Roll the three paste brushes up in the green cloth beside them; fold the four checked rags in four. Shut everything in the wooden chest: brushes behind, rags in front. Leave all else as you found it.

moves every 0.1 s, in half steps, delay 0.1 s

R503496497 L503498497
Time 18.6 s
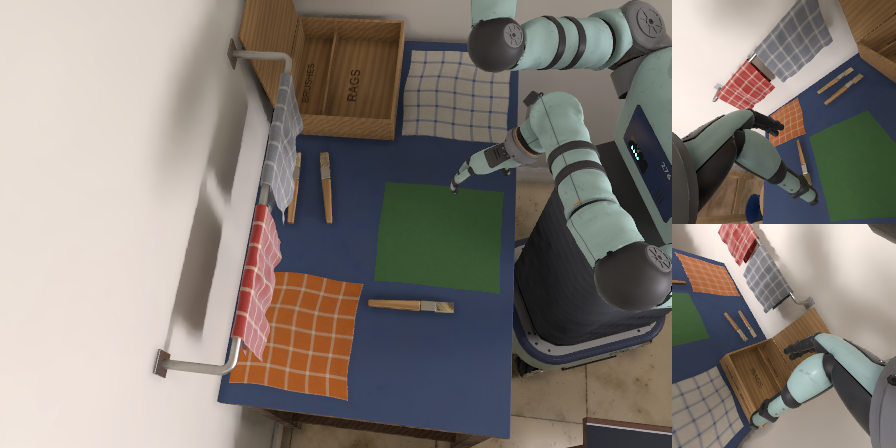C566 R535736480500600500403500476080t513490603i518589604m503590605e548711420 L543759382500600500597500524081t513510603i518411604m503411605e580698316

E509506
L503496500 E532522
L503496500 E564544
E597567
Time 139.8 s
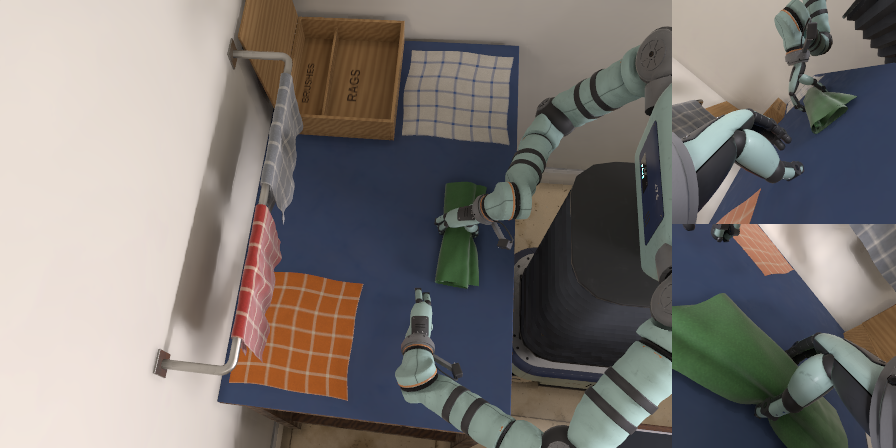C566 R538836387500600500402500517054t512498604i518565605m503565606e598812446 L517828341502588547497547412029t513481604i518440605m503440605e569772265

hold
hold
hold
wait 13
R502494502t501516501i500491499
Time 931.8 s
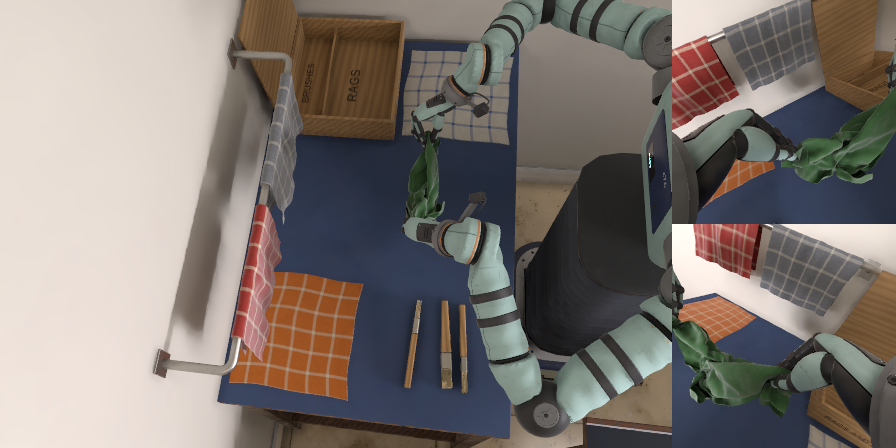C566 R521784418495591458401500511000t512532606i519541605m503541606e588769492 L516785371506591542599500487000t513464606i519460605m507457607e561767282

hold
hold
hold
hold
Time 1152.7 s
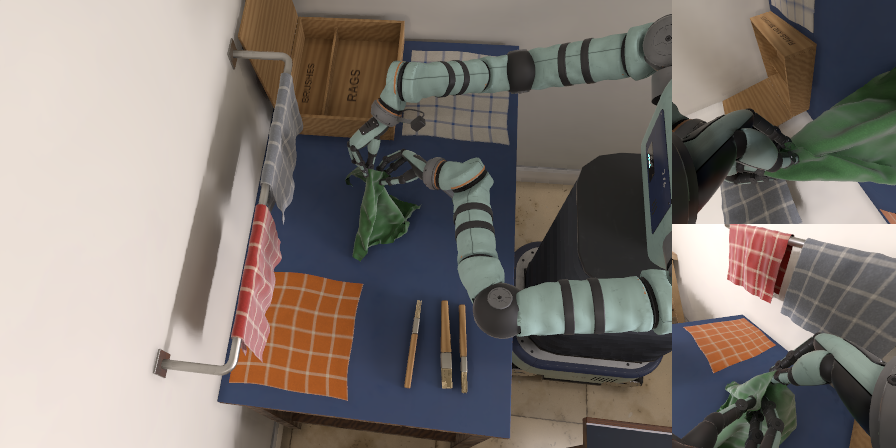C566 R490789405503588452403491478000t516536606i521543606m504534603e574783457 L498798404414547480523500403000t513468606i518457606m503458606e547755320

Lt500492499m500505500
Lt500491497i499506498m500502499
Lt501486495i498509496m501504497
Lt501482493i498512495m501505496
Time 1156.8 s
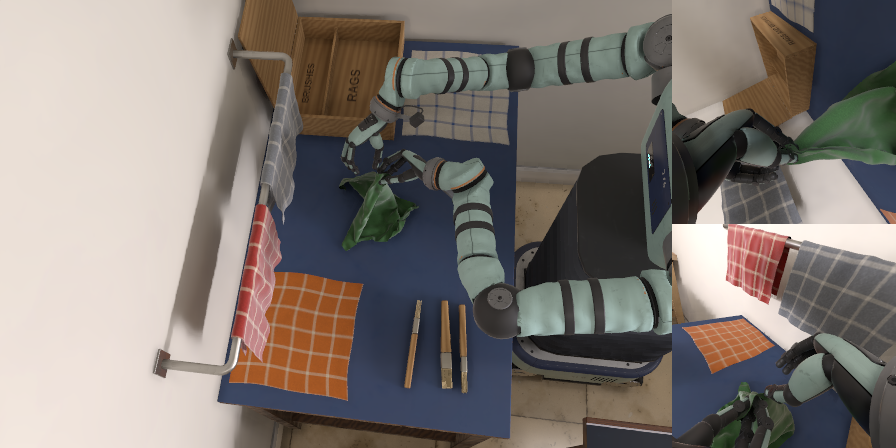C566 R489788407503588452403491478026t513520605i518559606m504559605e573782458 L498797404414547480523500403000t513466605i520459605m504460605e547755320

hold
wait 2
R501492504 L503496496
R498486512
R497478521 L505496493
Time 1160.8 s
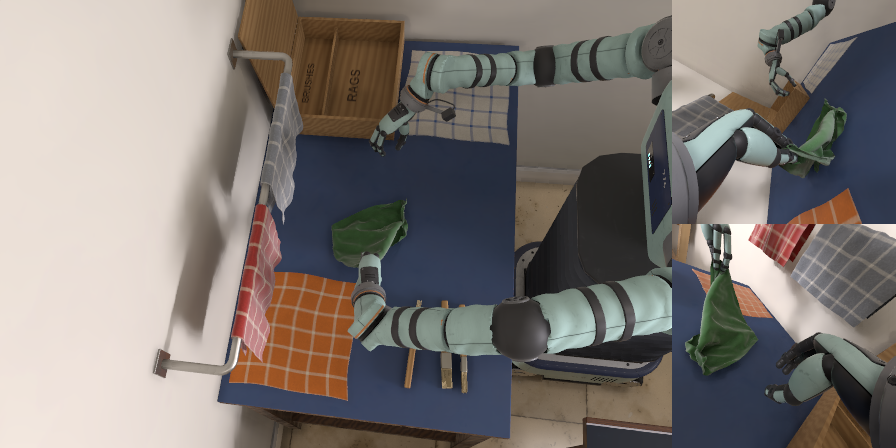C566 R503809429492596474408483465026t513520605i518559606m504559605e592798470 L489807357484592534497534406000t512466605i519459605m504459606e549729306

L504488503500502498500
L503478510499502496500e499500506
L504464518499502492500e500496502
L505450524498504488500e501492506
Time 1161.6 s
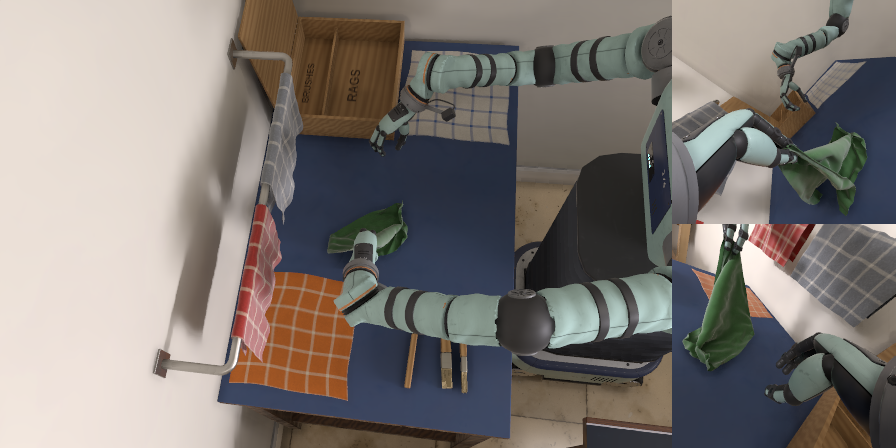C566 R503809429492596474408483465026t513520605i518559606m504559605e592798470 L490790365498594534497534406000t512466605i519459605m504459606e549724308

L510440533501504490500e500494514
L511442537503502492500e502492514
L513446537503502494500e498490518
L513444537503502494500
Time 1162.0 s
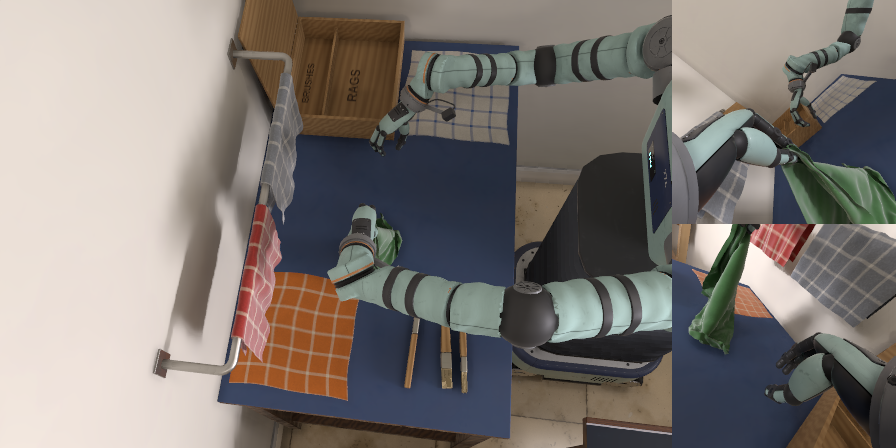C566 R503809429492596474408483465026t513520605i518559606m504559605e593798470 L492778373505593535497536407000t512466605i519459605m504459606e550721310

L513446537503502494500
L512450533503502496500
L511464523501502496500
L510476515
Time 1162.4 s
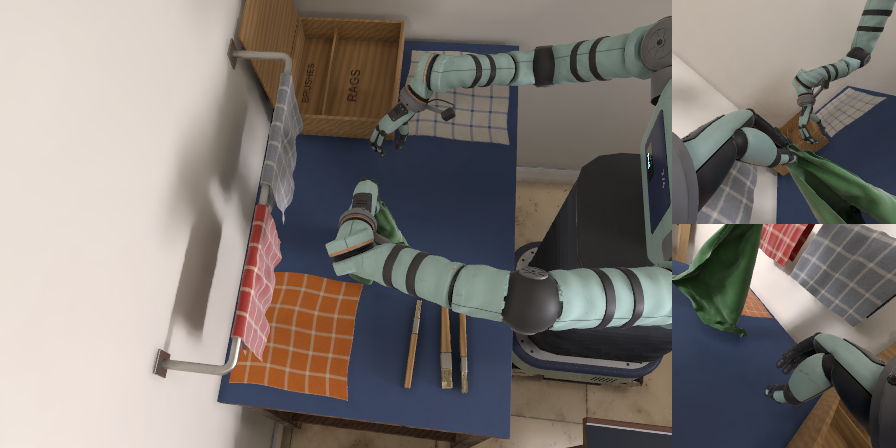C566 R503809429492596474408483465026t513520605i518559606m504559605e592798470 L494768380509593537497537407000t512466605i519459605m504459606e551717314

L507488507
L502494502502500500500
hold
hold
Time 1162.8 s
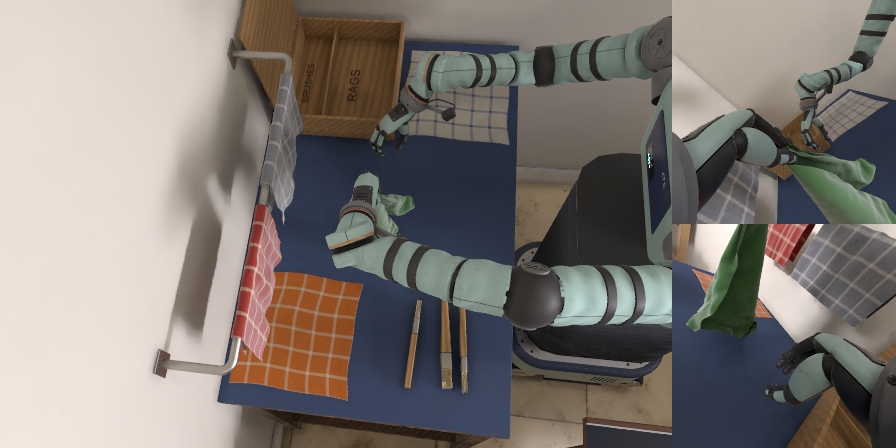C566 R503809429492596474408483465026t513520605i518559606m504559605e592798470 L494767382510592537497538407000t512466605i519459605m504459606e551717315

hold
Re498496498 L506498499e495518495
Le491536481
L504498498500500500500e488548473
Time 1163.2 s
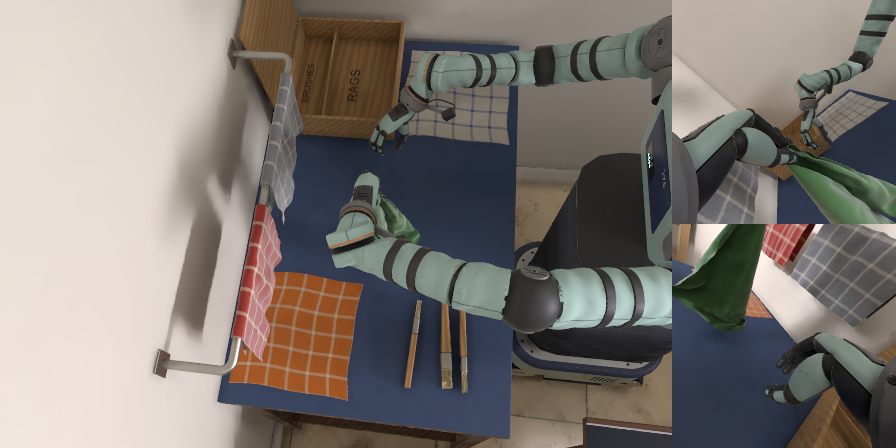C566 R503809429492596474408483465026t513520605i518559606m504559605e592798470 L494767382510592537497538407000t512466605i519459605m504459606e550718313

Le485566466
L499496496e489556479
Le492554487
Le491556493
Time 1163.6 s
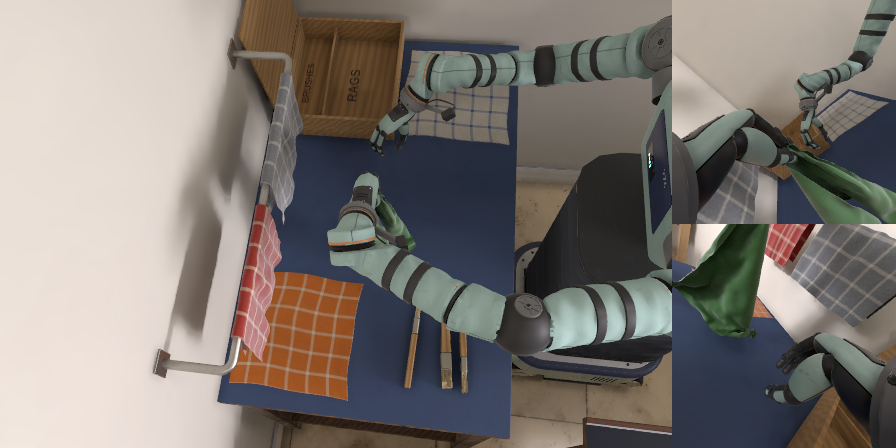C566 R503809429492596474408483465026t513520605i518559606m504559605e592798470 L494767381510592537497537407000t512466605i519459605m504459606e549730306

Le492556499
Le493556505
L504496499e493558511
Le496554515
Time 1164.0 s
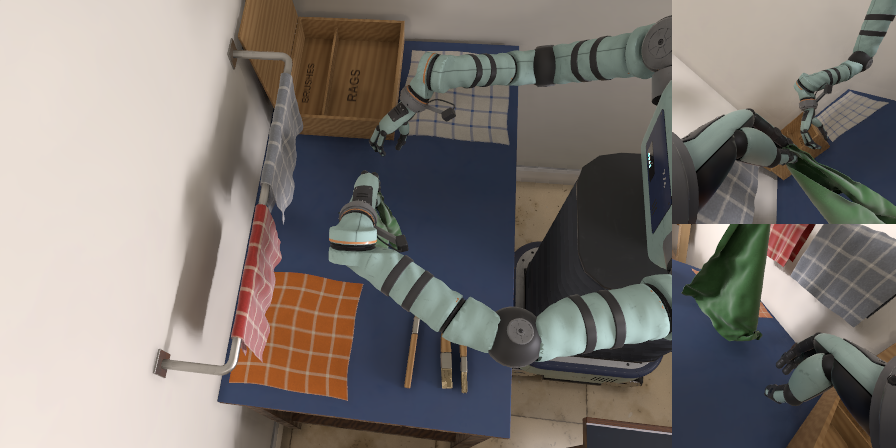C566 R503809429492596474408483465026t513520605i518559606m504559605e592798470 L494767381510592537497537407000t512466605i519459605m504459606e548742305

Le499552520
Le499550526
Le500546530
Le500542534
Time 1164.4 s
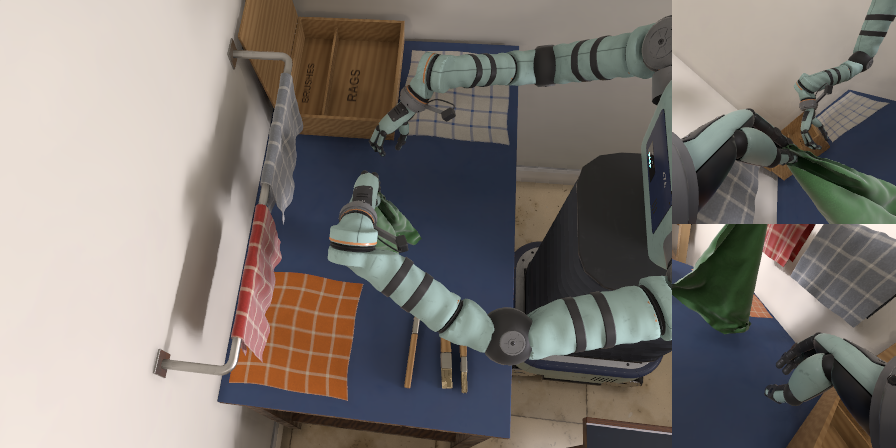C566 R503809429492596474408483465026t513520605i518559606m504559605e593798470 L494767381510592537497538407000t512466605i519459605m504459606e548753309

Le501538538
Le500528534
hold
hold
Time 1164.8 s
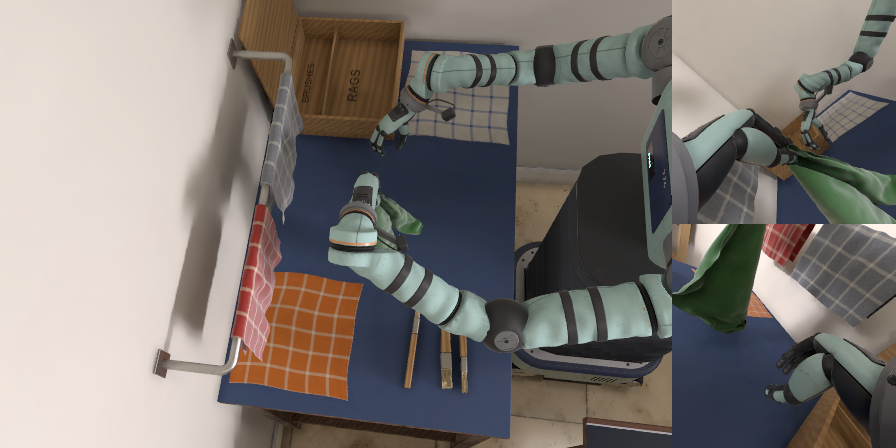C566 R503809429492596474408483465026t513520605i518559606m504559605e592798470 L494767381510592537497538407000t512466605i519459605m504459606e548760315

hold
hold
hold
hold
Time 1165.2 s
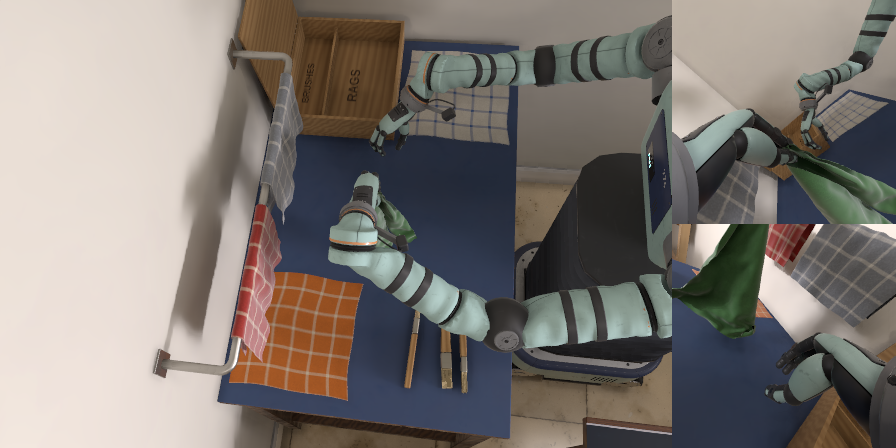C566 R503809429492596474408483465026t513520605i518559606m504559605e593798470 L494767381510592537497538407000t512466605i519459605m504459606e548760315

hold
hold
hold
hold
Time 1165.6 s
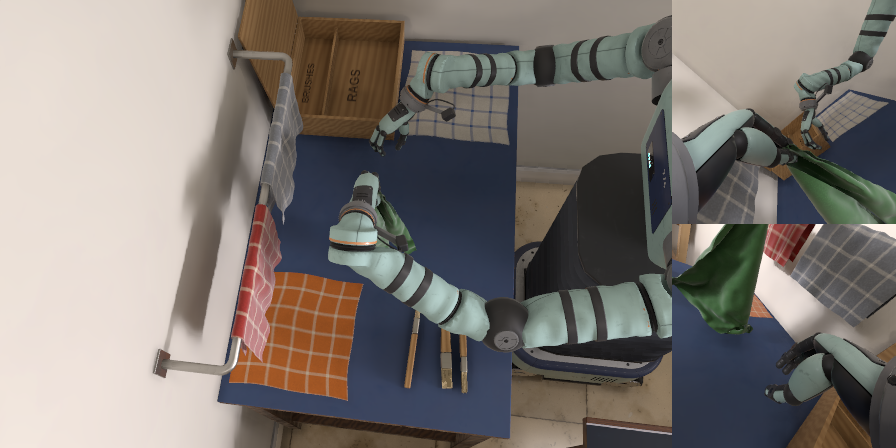C566 R503809429492596474408483465026t513520605i518559606m504559605e593798470 L494767381510592537497538407000t512466605i519459605m504459606e548760315

hold
hold
hold
hold
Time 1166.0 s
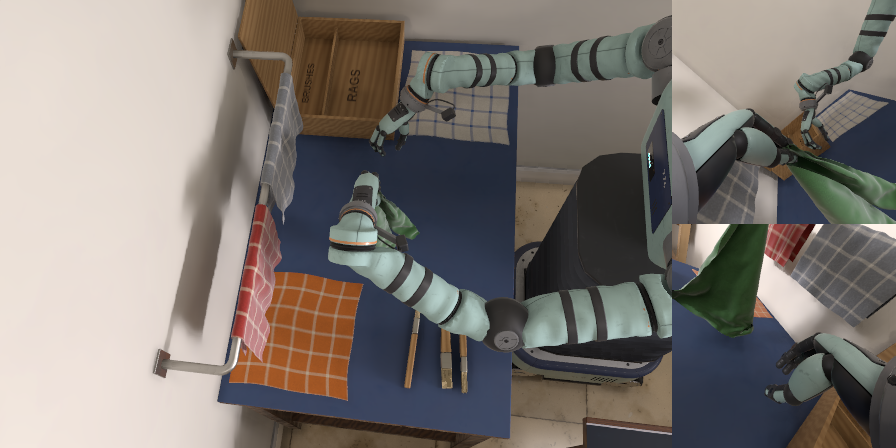C566 R503809429492596474408483465026t513520605i518559606m504559605e593798470 L494767381510592537497537407000t512466605i519459605m504459606e548760315

hold
hold
hold
hold
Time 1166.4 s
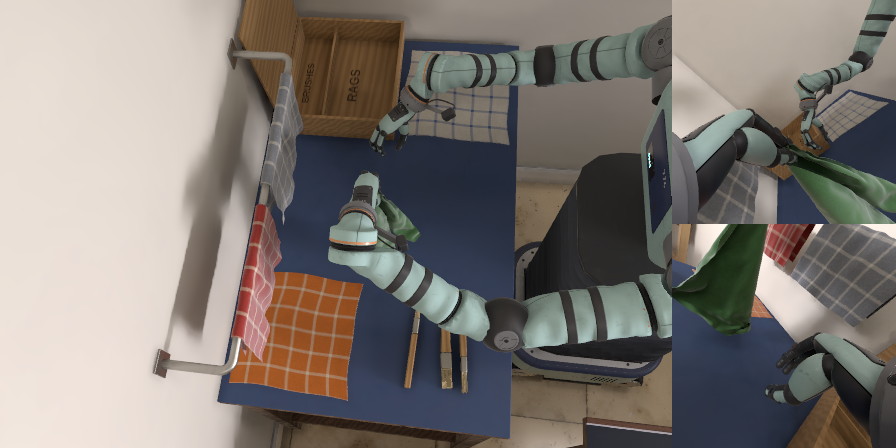C566 R503809429492596474408483465026t513520605i518559606m504559605e593798470 L494767381510592537497538407000t512466605i519459605m504459606e548760315

hold
hold
hold
hold
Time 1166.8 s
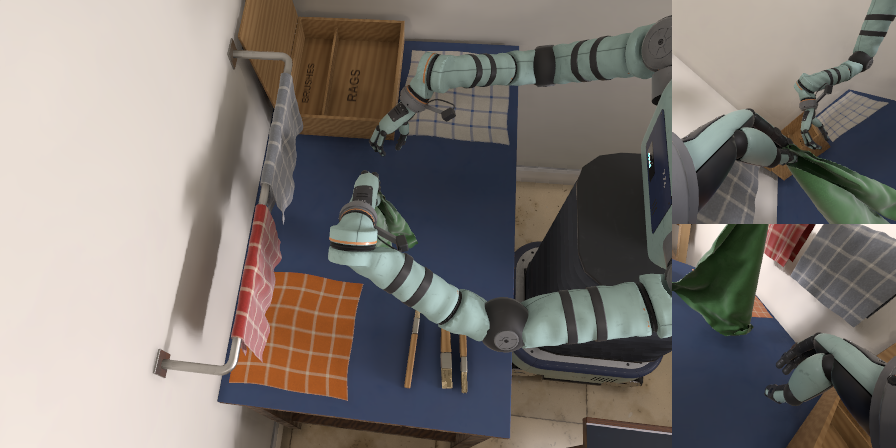C566 R503809429492596474408483465026t513520605i518559606m504559605e593798470 L494767381510592537497537407000t512466605i519459605m504459606e548760315

hold
hold
hold
hold
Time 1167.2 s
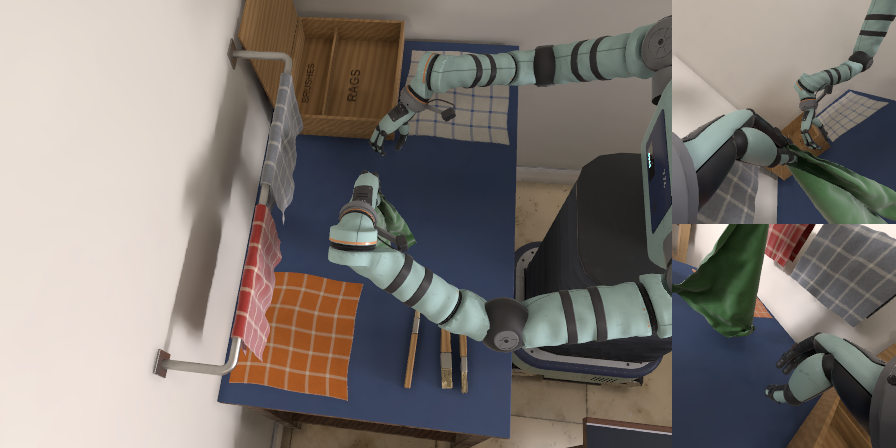C566 R503809429492596474408483465026t513520605i518559606m504559605e593798470 L494767381510592537497538407000t512466605i519459605m504459606e548760315

hold
hold
hold
hold
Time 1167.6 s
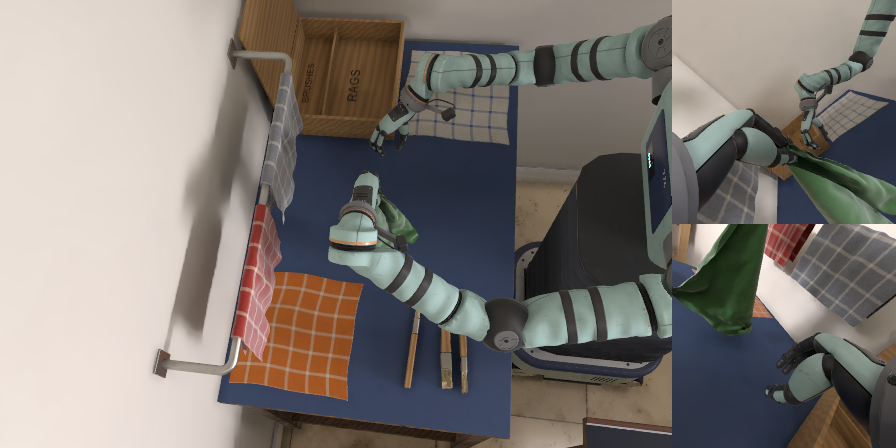C566 R503809429492596474408483465026t513520605i518559606m504559605e593798470 L494767381510592537497538407000t512466605i519459605m504459606e548760315

hold
hold
hold
hold
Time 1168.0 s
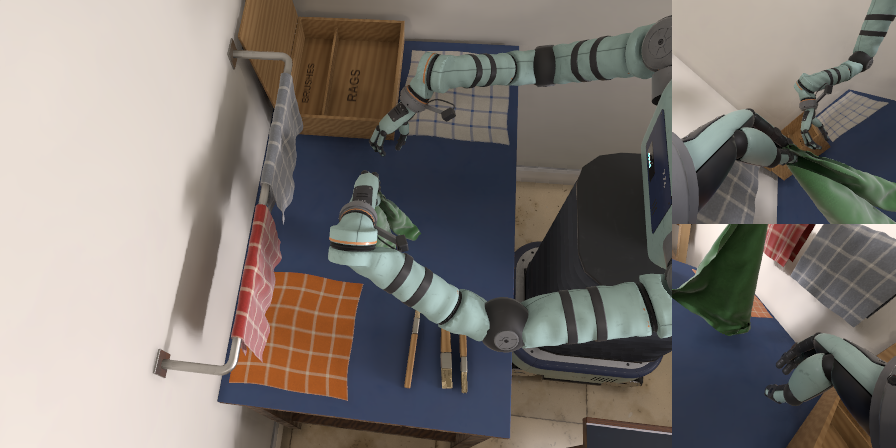C566 R503809429492596474408483465026t513520605i518559606m504559605e593798470 L494767381510592537497538407000t512466605i519459605m504459606e548760315

hold
hold
hold
hold
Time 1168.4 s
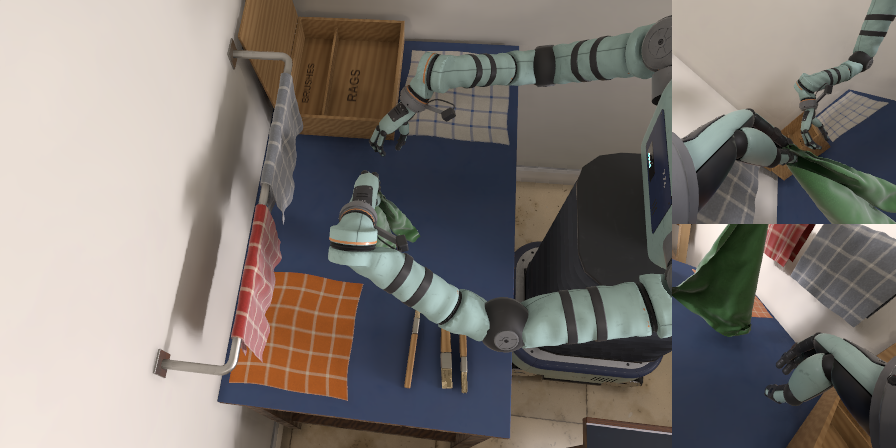C566 R503809429492596474408483465026t513520605i518559606m504559605e593798470 L494767381510592537497537407000t512466605i519459605m504459606e548760315

hold
hold
hold
hold
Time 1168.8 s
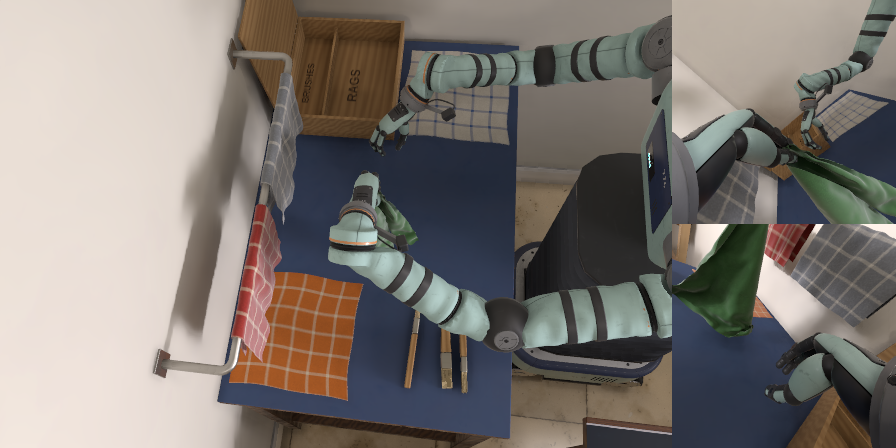C566 R503809429492596474408483465026t513520605i518559606m504559605e593798470 L494767381510592537497538407000t512466605i519459605m504459606e548760315

hold
hold
hold
hold
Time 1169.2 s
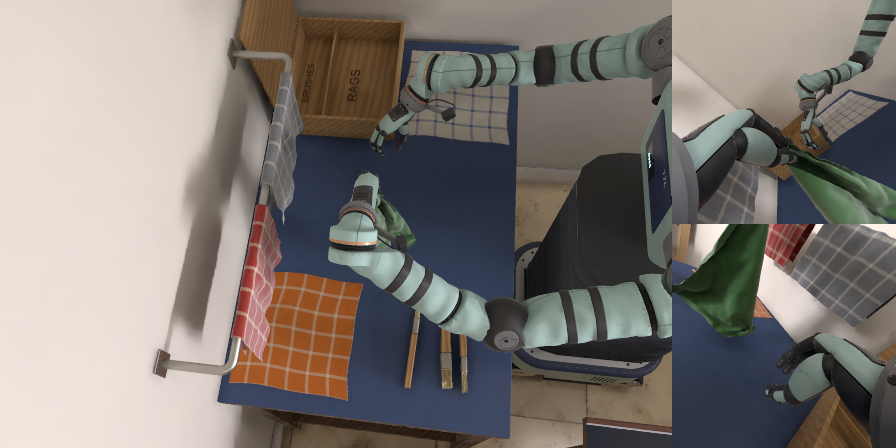C566 R503809429492596474408483465026t513520605i518559606m504559605e593798470 L494767381510592537497537407000t512466605i519459605m504459606e548760315

hold
R509496493504498501500t500499500i500501500
R516494484510494503500t500495500i500505500m500505500
R527492472517492506500
R535490461521488507500
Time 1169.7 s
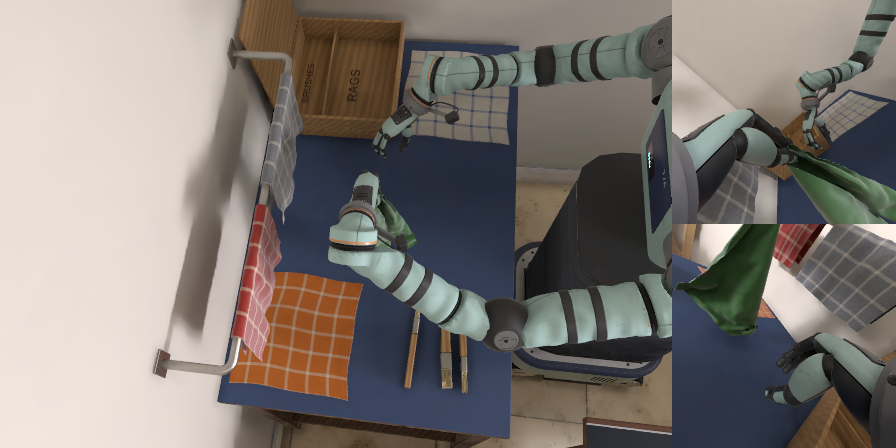C566 R506809426490598481410483461033t513517605i518562606m504562605e593798470 L494767381510592537497537407000t512466605i519459605m504459606e548760315

R541490454525486507500
R542490450527486509500
R542490450527486509500
R540490449527486509500
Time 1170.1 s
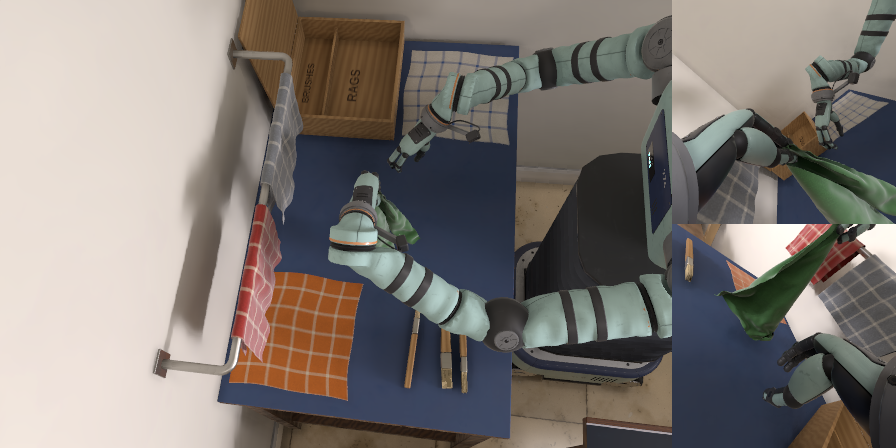C566 R514807416484599500415487448036t513515605i518563606m504564605e593799469 L494767381510592537497538407000t512466605i519459605m504459606e548760315

R535492445526484511500
R529492444526484511500
R527490442524484511500
R523490441524484513500
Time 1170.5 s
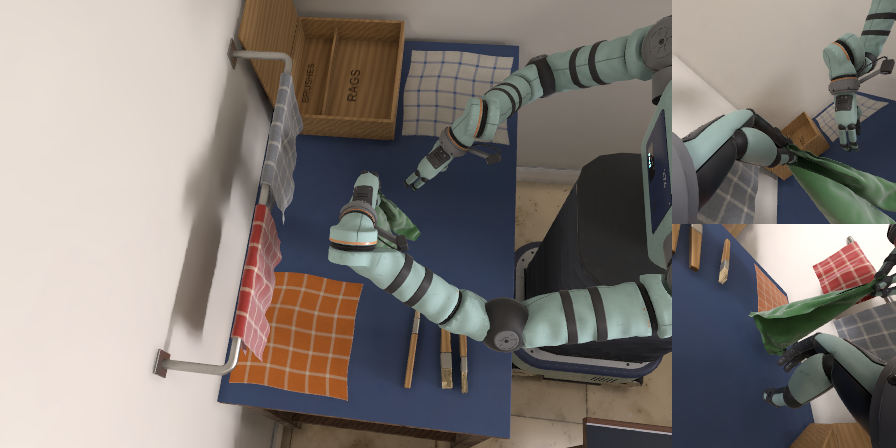C566 R521806404474595517423491437036t513515605i518563606m504564605e590799463 L494767381510592537497538407000t512466605i519459605m504459606e548760315

R520492439524484515500
R520492439522486515500
R516494439522486513500
R510496440520486514500
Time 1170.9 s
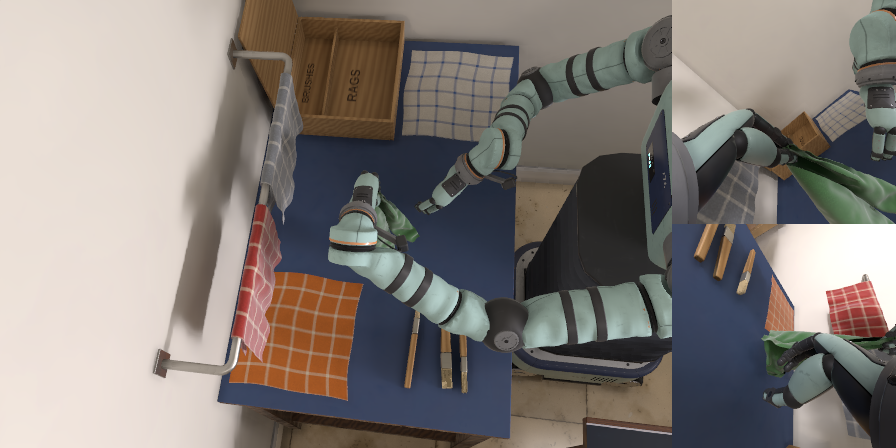C566 R524805391461587530432495427036t513515605i518563606m504564605e585798454 L494767381510592537497538407000t512466605i519459605m504459606e548760315

R501496443518486514500
R491498443516488512500
R487500447514488512500
R486500453511490511500
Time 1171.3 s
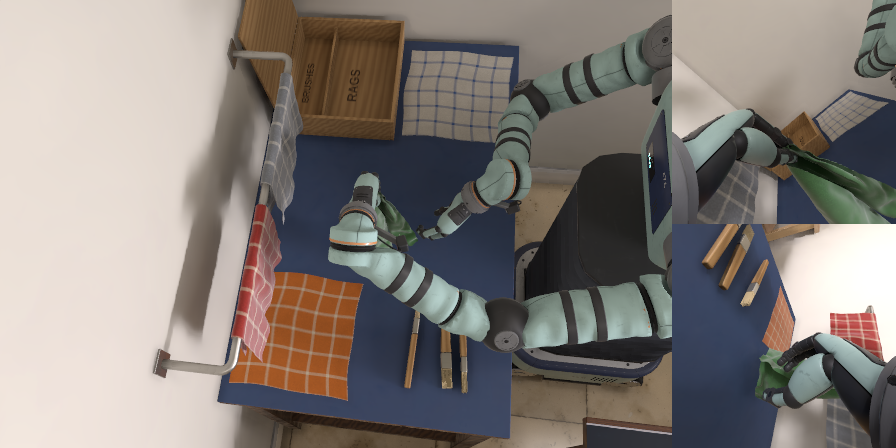C566 R522805378450578537439499421036t513515605i518563606m504564605e581795445 L494767381510592537497538407000t512466605i519459605m504459606e548760315

R489500465509492507500
R495498476505494505500
R499498490
hold
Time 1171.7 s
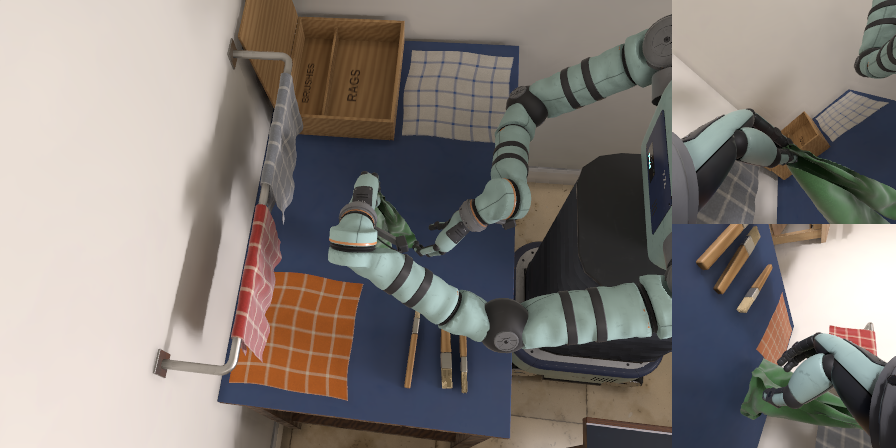C566 R520805373445574539443500418036t513515605i518563606m504564605e578793441 L494767381510592537497538407000t512466605i519459605m504459606e548760315

R502496502
hold
hold
hold
hold
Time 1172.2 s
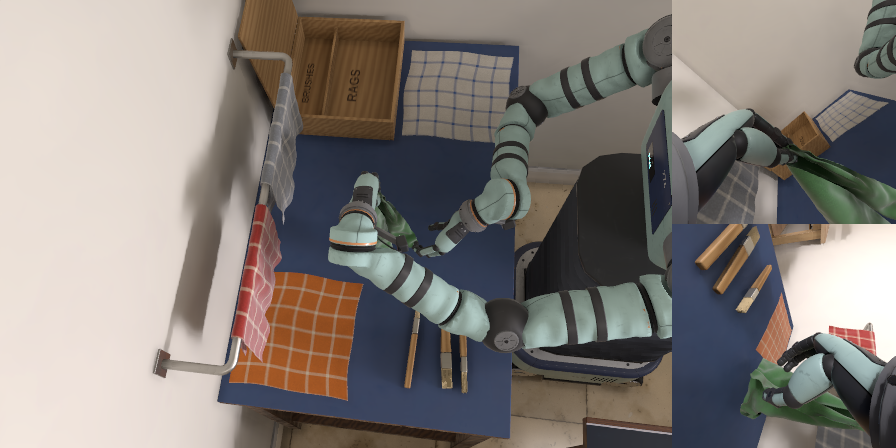C566 R520805373445575538443500418036t513515605i518563606m504564605e578793441 L494767381510592537497538407000t512466605i519459605m504459606e548760315

hold
hold
hold
hold
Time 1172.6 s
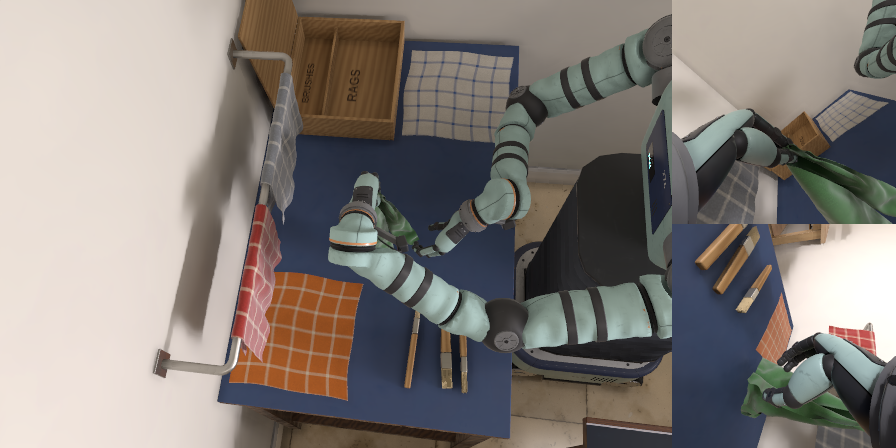C566 R520805373445575538443500418036t513515605i518563606m504564605e578793441 L494767381510592537497538407000t512466605i519459605m504459606e548760315

hold
hold
hold
hold
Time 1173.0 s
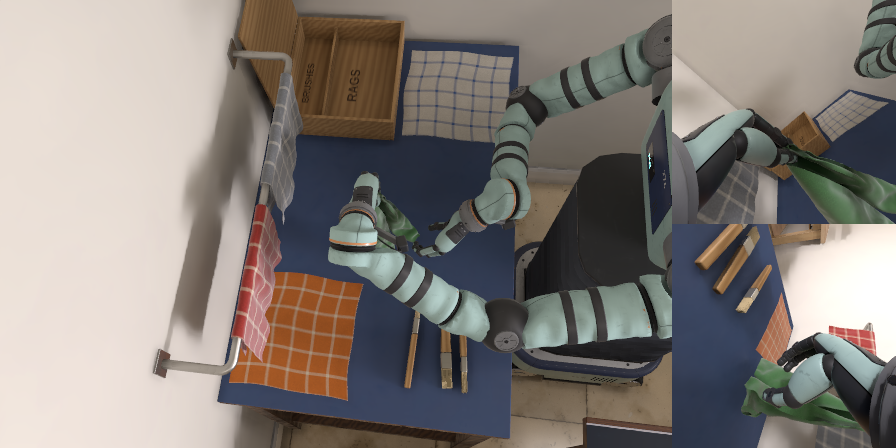C566 R520805373445575538443500418036t513515605i518563606m504564605e578793441 L494767381510592537497538407000t512466605i519459605m504459606e548760315

hold
hold
hold
R500498500
R496502501
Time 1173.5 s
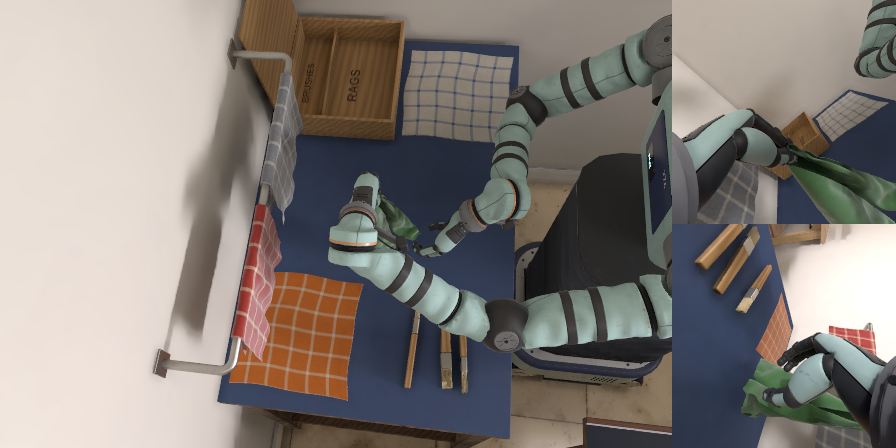C566 R519805373445575538443500418036t513515605i518563606m504564605e578793441 L494767381510592537497538407000t512466605i519459605m504459606e548760315

R492506499
R488510500
R486514500
R486516502
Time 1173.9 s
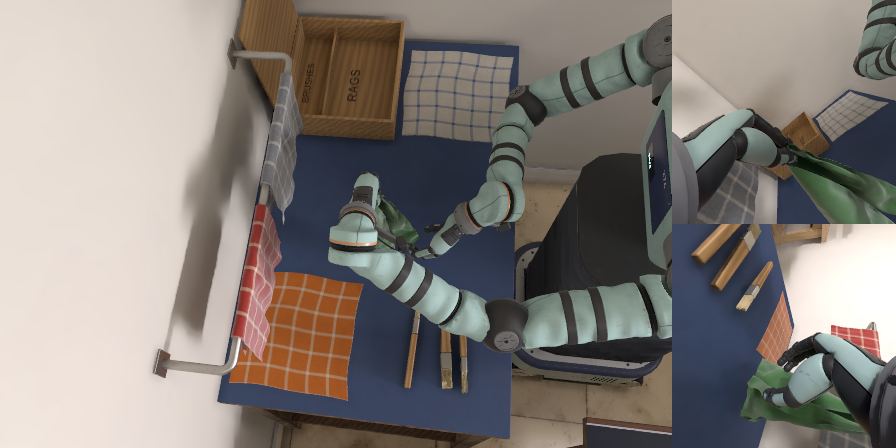C566 R516808372445575538443500418036t513515605i518563606m504564605e578792441 L494767381510592537497538407000t512466605i519459605m504459606e548760315

R487516508
R487516510
R489514509
R489512509
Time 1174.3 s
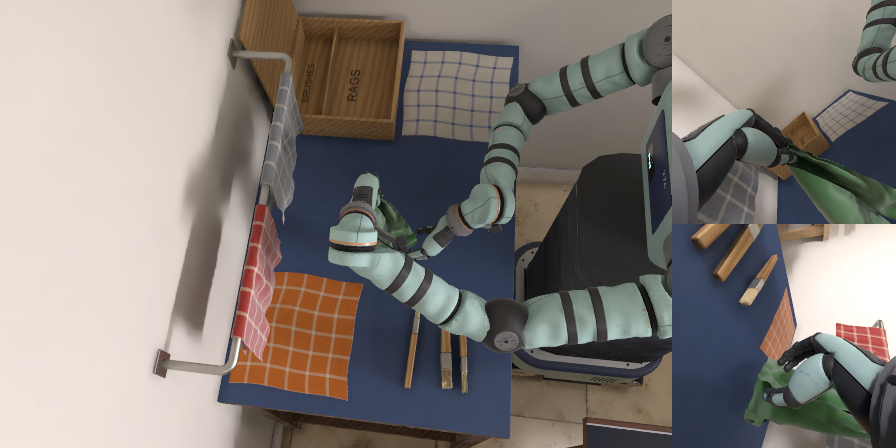C566 R513812374445574538443500418036t513515605i518563606m504564605e578792443 L494767381510592537497538407000t512466605i519459605m504459606e548760315

R493510509
R497504504
R500500502
hold
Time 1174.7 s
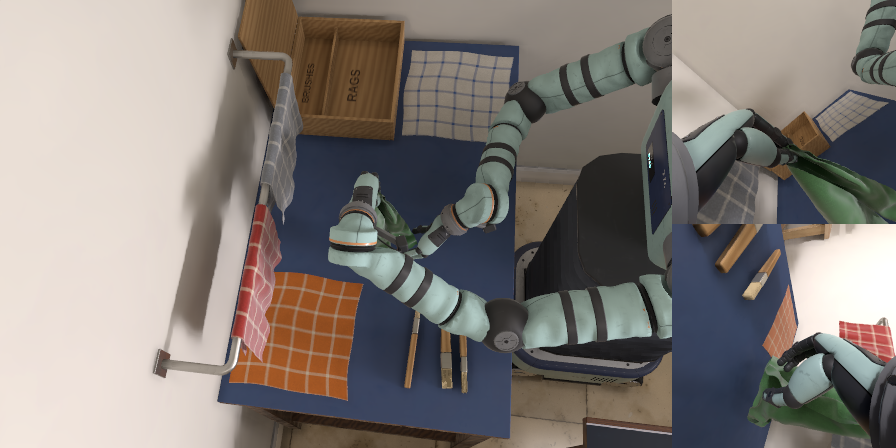C566 R511814375445575538443500418036t513515605i518563606m504564605e578792443 L494767381510592537497538407000t512466605i519459605m504459606e548760315

hold
hold
hold
hold
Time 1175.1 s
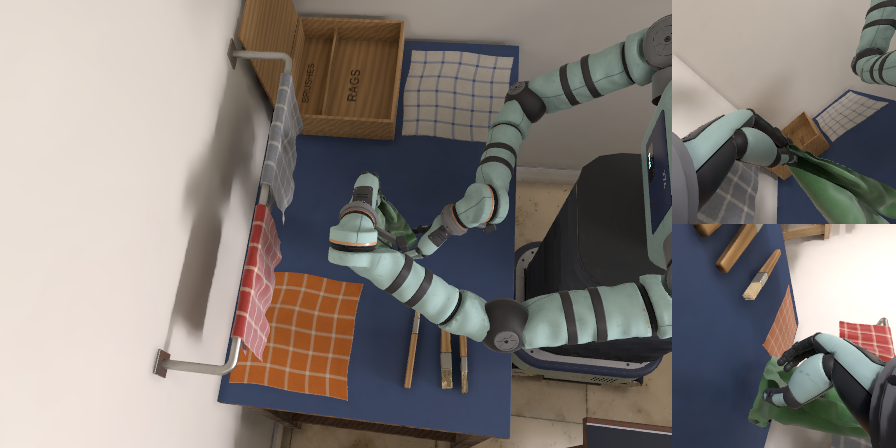C566 R512814375445575538443500418036t513515605i518563606m504564605e578792443 L494767381510592537497538407000t512466605i519459605m504459606e548760315

hold
hold
Rt500506500i500494500m500495500
hold
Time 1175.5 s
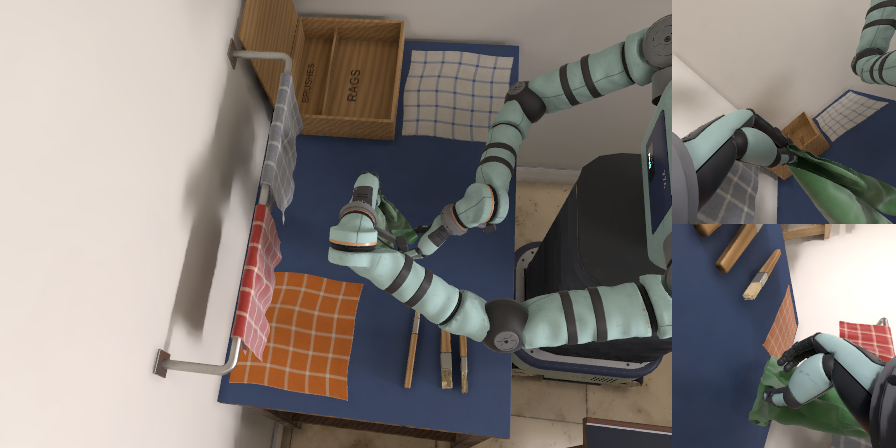C566 R512814375445575538443500418034t513516605i518562606m504563605e578792443 L494767381510592537497538407000t512466605i519459605m504459606e548760315

Rt500506500i500494500m500495500
Rt500505500i500494500m500495500
Rt500505500i500494500m500495500
Rt500504500i500494500m500495500
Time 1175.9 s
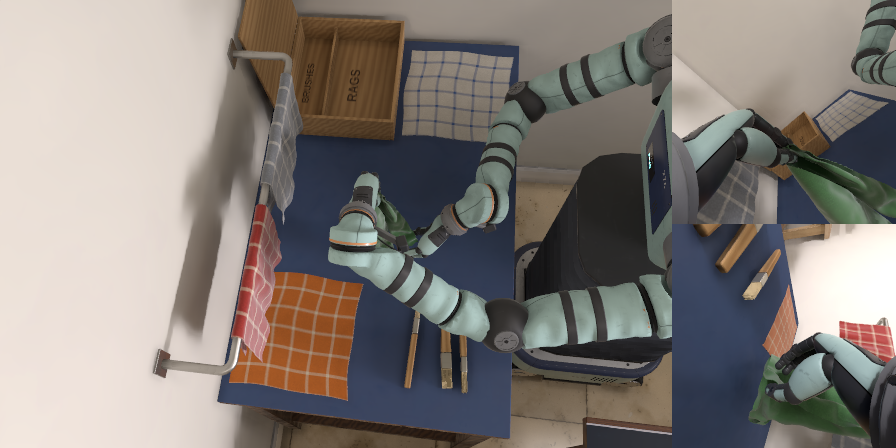C566 R512814375445575538443500418019t513523605i518554606m504556605e578792443 L494767381510592537497538407000t512466605i519459605m504459606e548760315

Rt500504500i500494500m500495500
Rt500505500i500494500m500495500
Rt500505500i500493500m500495500
Rt500505500i500493500m500495500
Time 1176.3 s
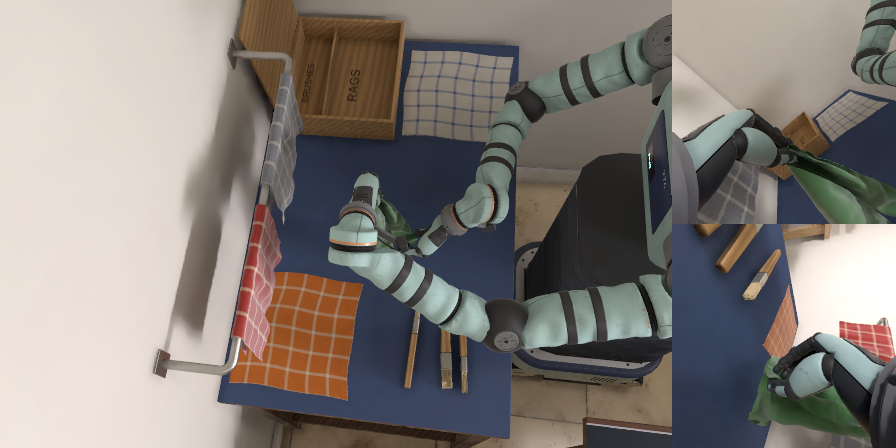C566 R512814375445575538443500418007t513529605i518547606m504550605e578792443 L494767381510592537497538407000t512466605i519459605m504459606e548760315

Rt500505500i500493499m500495500
Rt500505500i500493498m500495500
Rt500506500m500495500
Rt500507500m500494500
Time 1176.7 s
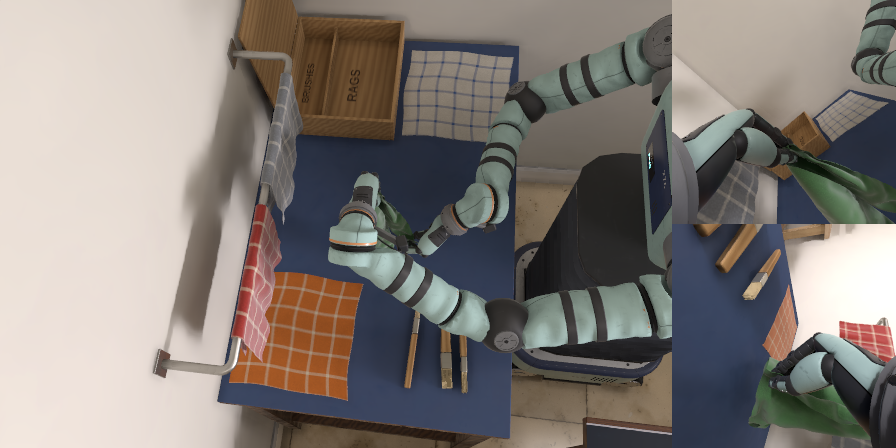C566 R512814375445575538443500418000t513532606i518542606m504544606e578792443 L494767381510592537497538407000t512466605i519459605m504459606e548760315

Rt500509499m500494500
Rt500507498i499498499m500498499
Rt501513496i499493497m500495497
Rt502518494i498489495m500494496
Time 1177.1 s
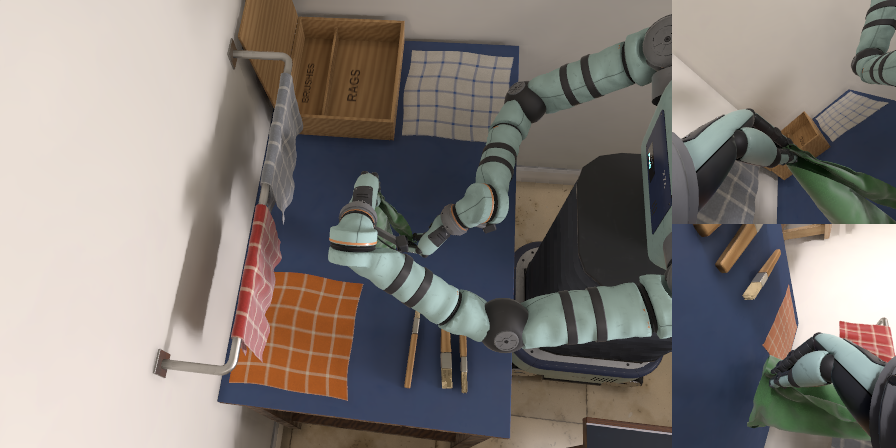C566 R512814375445575538443500418000t512533606i518543606m503543606e578792443 L494767381510592537497538407000t512466605i519459605m504459606e548760315

Rt502520493i498488495m501493496
Ri499488495
Rm501493497
hold
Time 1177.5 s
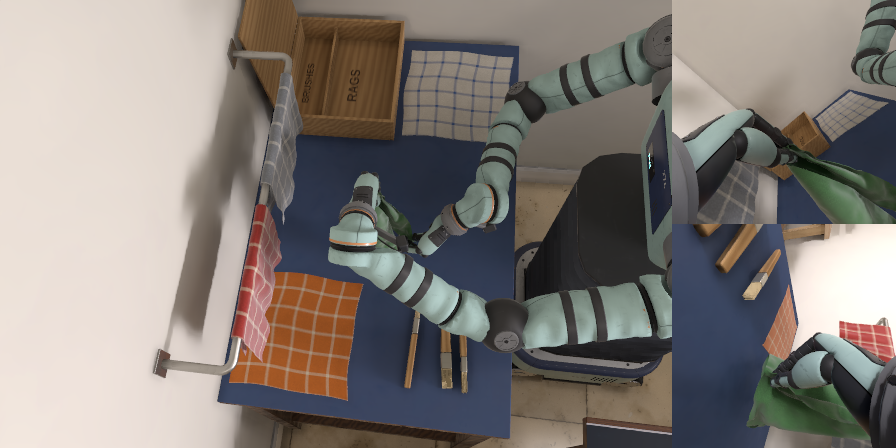C566 R512814375445575538443500418000t513534606i519542606m504543606e578792443 L494767381510592537497538407000t512466605i519459605m504459606e548760315

hold
Rt501518494
hold
Rt501518494
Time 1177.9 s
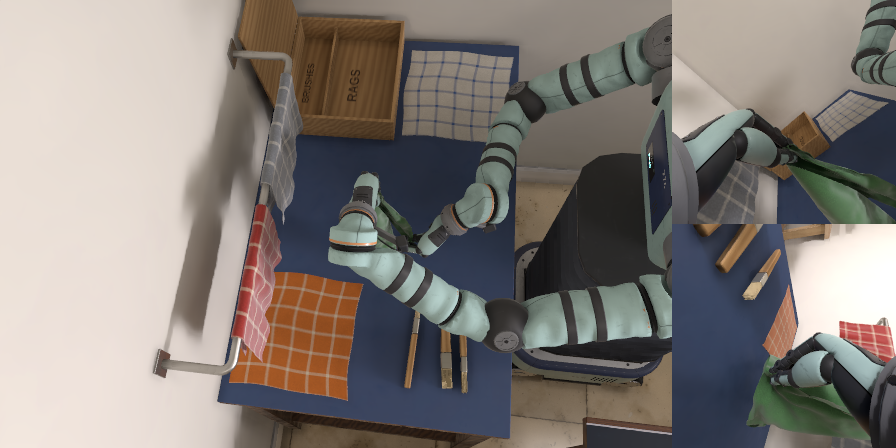C566 R512814375445575538443500418000t513536606i521542605m504542606e578792443 L494767381510592537497538407000t512466605i519459605m504459606e548760315

hold
Rm500493497
hold
hold
hold
